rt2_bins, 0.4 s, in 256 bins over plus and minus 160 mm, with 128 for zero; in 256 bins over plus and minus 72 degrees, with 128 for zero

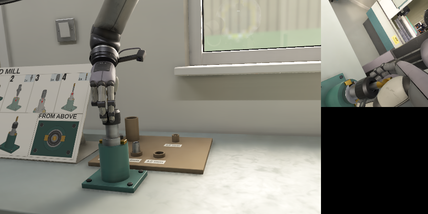R 421 -116 946, 0 1 -100, -98 -20 0, 49, tips 13 9 105, 20 70 106, 5 70 105, -8 34 56. Base. Camera -113 -314 1051, 97 16 -17, 16 -99 -4

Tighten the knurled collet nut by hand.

0 128 128 128 128 128 129 120 128 132 128 128 126 128 128 124 128 128 128 128 128 128 128
